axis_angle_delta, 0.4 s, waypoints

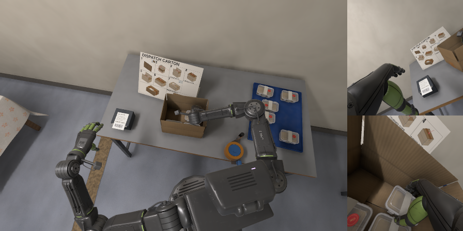R 537 -85 872, -1 1 -100, 84 -54 -2, 69, tips 15 4 124, 22 88 126, 4 89 125, -13 89 122, -27 85 109. L 467 444 1121, 37 -18 -91, -83 38 -41, 96, tips 15 13 123, 21 -105 124, 4 -106 125, -13 -107 122, -28 -104 102. Base. Camera 74 190 1977, 41 -13 -90, -31 -95 0

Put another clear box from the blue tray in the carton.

right position: -0.2 0.2 -0.6; rotation: 0.94 0.34 0.08 0.1; gripper: 7.9; thumb: 0.1 -0.6 0.0; index: 0.0 0.6 0.0; middle: 0.0 0.6 0.0; ring: 0.0 0.6 0.0; little: 0.0 0.5 0.0
left position: 0.0 0.0 0.1; thumb: 0.0 0.0 0.0; index: 0.0 0.0 0.0; middle: 0.0 0.0 0.0; ring: 0.0 0.0 0.0; little: 0.0 0.0 0.0
